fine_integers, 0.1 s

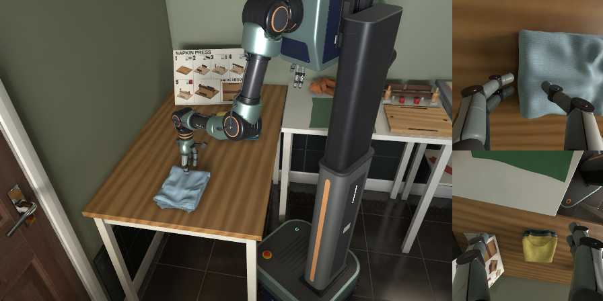R 350 -267 1032, 17 11 -98, -77 64 -6, 126, tips 0 -75 146, 12 74 147, -12 74 146. L 385 349 828, -3 4 -100, -56 82 5, 44, tips 0 31 146, 12 -30 146, -12 -30 146. Base. Camera -578 935 1740, 62 -51 -60, -66 -75 -5
35024,-26688,103164,-12571,26601,368,12610,0,-7513,14567,1152,7407,14692,-1152,7360,14647,38502,34854,82838,9248,-29878,-788,4448,0,3143,14559,1151,-3025,14639,-1152,-3007,14645,0,0,0

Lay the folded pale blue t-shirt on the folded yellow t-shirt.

35043,-26680,103158,-12568,26595,381,12610,0,-7521,14587,1151,7391,14716,-1151,7368,14646,38440,34835,82195,9252,-29889,-785,4499,0,3122,14571,1152,-3026,14670,-1151,-2976,14644,-3,6,-4
